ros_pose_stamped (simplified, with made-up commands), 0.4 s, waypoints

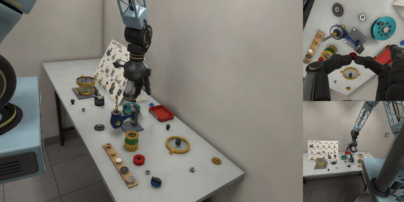R 532 277 165, 1 0 -100, 74 67 0, 5, tips 0 -16 158, 30 101 174, 0 12 160, -30 100 175. Camera 199 -487 603, 43 77 -47, 90 -43 11
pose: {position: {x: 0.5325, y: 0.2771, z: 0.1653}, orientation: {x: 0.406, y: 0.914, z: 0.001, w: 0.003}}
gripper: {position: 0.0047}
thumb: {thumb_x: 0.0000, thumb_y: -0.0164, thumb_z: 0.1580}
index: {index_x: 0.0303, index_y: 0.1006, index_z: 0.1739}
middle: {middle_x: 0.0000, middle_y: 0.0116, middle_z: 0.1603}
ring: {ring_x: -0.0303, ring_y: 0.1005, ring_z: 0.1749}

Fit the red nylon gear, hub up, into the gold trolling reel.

pose: {position: {x: 0.5381, y: 0.3863, z: 0.1728}, orientation: {x: 0.112, y: 0.994, z: -0.002, w: 0.000}}
gripper: {position: 0.0000}
thumb: {thumb_x: 0.0000, thumb_y: -0.0113, thumb_z: 0.1551}
index: {index_x: 0.0303, index_y: 0.0953, index_z: 0.1759}
middle: {middle_x: 0.0000, middle_y: 0.0048, middle_z: 0.1561}
ring: {ring_x: -0.0303, ring_y: 0.1074, ring_z: 0.1704}
